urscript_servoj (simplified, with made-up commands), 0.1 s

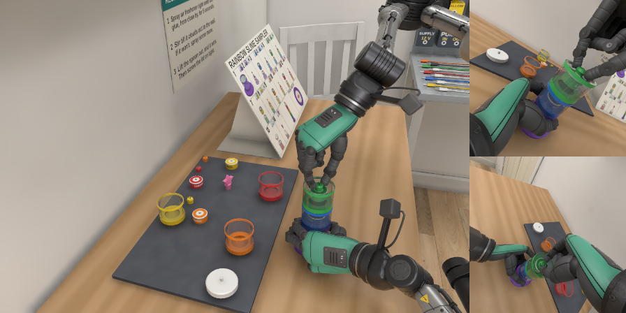R joints 126 60 -111 135 69 -59 57, 442 -104 156, 0 0 -100, 91 42 0, 1, tips 15 35 125, 16 60 125, 7 44 66, -10 41 59, -22 41 54. L joints 38 34 -68 116 -11 -32 129, 445 -115 39, 9 -93 -36, -99 -10 2, 39, tips 15 -16 124, 24 -68 125, 6 -73 125, -10 -44 55, -22 -42 51. Torso joints 194. Base. Camera 536 456 558, 9 -84 -53, -100 -7 -4
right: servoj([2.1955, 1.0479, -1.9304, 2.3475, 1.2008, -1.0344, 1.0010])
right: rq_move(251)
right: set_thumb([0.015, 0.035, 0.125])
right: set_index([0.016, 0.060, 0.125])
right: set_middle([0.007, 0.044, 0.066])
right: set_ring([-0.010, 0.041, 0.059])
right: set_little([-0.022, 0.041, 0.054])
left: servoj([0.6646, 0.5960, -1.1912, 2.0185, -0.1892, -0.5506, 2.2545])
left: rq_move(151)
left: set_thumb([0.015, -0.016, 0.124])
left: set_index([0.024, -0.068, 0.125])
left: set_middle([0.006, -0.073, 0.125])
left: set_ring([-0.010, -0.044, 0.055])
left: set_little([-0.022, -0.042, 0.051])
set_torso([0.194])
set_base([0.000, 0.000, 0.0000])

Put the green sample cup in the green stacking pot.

right: servoj([2.1718, 1.0463, -1.9426, 2.3503, 1.1599, -1.0248, 1.0216])
right: rq_move(255)
right: set_thumb([0.016, 0.042, 0.123])
right: set_index([0.016, 0.054, 0.123])
right: set_little([-0.021, 0.041, 0.054])
left: servoj([0.6609, 0.5955, -1.1884, 2.0158, -0.1919, -0.5431, 2.2588])
left: rq_move(190)
left: set_thumb([0.016, -0.051, 0.114])
left: set_index([0.021, -0.052, 0.120])
left: set_middle([0.006, -0.058, 0.119])
set_base([0.000, 0.000, 0.0005])
